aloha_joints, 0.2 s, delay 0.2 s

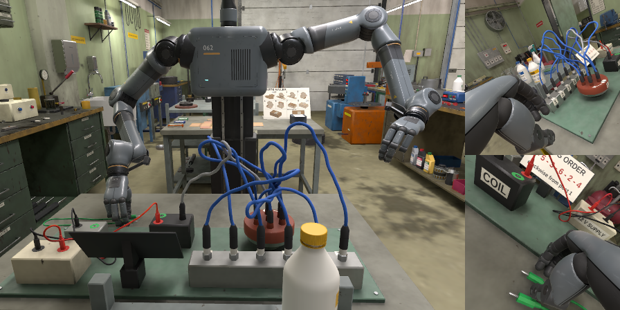R joints -14 53 -31 108 17 -33 41, 439 -297 17, -1 10 -100, 99 11 0, 21, tips 17 28 123, 25 66 125, 6 65 124, -13 40 67. L joints -16 111 -43 98 33 48 55, 419 470 222, 17 -39 -90, -82 45 -35, 24, tips 16 -27 124, 25 -67 125, 6 -67 125, -13 -41 66. Torso joints 784. Base. Camera 1281 106 473, -96 -8 -28, -8 100 -1
[-0.275, 1.931, -0.746, 1.715, 0.572, 0.837, 0.964, 0.25, 0.016, -0.027, 0.124, 0.025, -0.067, 0.125, 0.006, -0.067, 0.125, -0.013, -0.041, 0.066, -0.236, 0.922, -0.539, 1.884, 0.297, -0.577, 0.710, 0.22, 0.017, 0.028, 0.123, 0.025, 0.066, 0.125, 0.006, 0.065, 0.124, -0.013, 0.040, 0.067, 0.784, 0.000, 0.000, 0.000]

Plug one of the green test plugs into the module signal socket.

[-0.275, 1.932, -0.745, 1.716, 0.572, 0.836, 0.965, 0.25, 0.016, -0.027, 0.124, 0.025, -0.067, 0.125, 0.006, -0.066, 0.125, -0.013, -0.041, 0.065, -0.236, 0.922, -0.542, 1.880, 0.300, -0.577, 0.709, 0.13, 0.017, 0.032, 0.124, 0.025, 0.062, 0.125, 0.006, 0.061, 0.125, -0.013, 0.040, 0.066, 0.784, 0.000, 0.000, -0.001]
